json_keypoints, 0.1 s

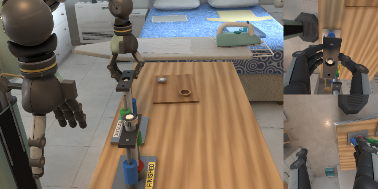R 433 -441 1161, 0 0 -100, 0 100 0, 126, tips 0 -75 145, 23 74 147, 0 74 147, -23 74 147. L 446 46 1083, 0 0 -100, 100 8 0, 38, tips 0 29 144, 23 -27 146, 0 -27 146, -23 -27 146. Base. Camera 699 -846 1494, -20 86 -47, 98 19 -6
{"right": {"points": [433.7, -441.0, 1280.5, 433.4, -513.8, 1160.4, 433.4, -367.7, 1160.7], "thumb": [0.0, -75.3, 145.1], "index": [23.0, 73.7, 146.7], "middle": [0.0, 73.7, 146.7], "ring": [-23.0, 73.7, 146.7]}, "left": {"points": [446.0, 45.4, 1203.0, 474.8, 48.2, 1083.0, 416.9, 43.6, 1083.0], "thumb": [0.0, 28.9, 144.3], "index": [23.0, -26.6, 145.9], "middle": [0.0, -26.9, 146.5], "ring": [-23.0, -27.0, 146.3]}, "base": [0.0, 0.0, 0.000]}

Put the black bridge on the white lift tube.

{"right": {"points": [433.7, -440.9, 1280.5, 433.5, -513.7, 1160.4, 433.5, -367.6, 1160.7], "index": [23.0, 73.6, 146.8], "middle": [0.0, 73.6, 146.8], "ring": [-23.0, 73.6, 146.8]}, "left": {"points": [446.2, 45.2, 1197.6, 467.6, 47.4, 1077.6, 424.5, 44.0, 1077.6], "thumb": [0.0, 4.3, 135.1], "index": [23.0, -11.8, 141.3], "middle": [0.0, -12.9, 142.7], "ring": [-23.0, -13.0, 142.6]}}
